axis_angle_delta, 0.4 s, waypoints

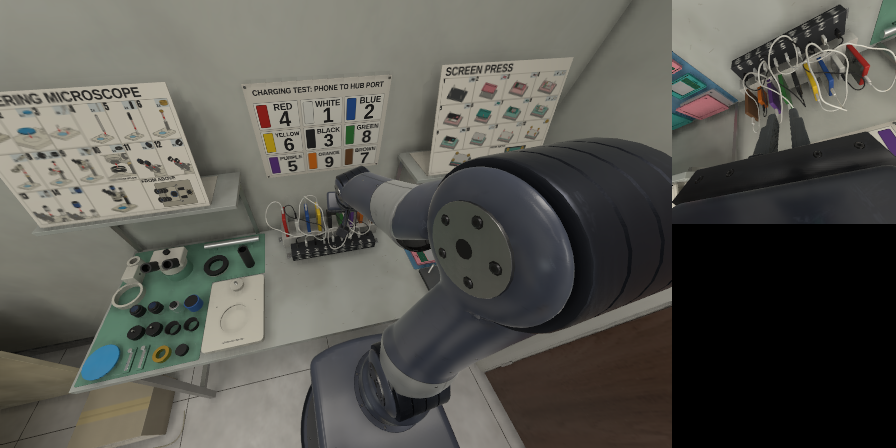R 485 9 290, 56 -6 -83, 13 99 1, 18. Base. Head -12 48. Camera 17 137 762, 65 -14 -74, -21 -98 0

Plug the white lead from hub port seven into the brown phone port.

position: -1.2 0.9 0.5; rotation: -0.06 -0.01 1.00 7.6
base: 0.0 0.0 0.0
head: -0.1 0.0
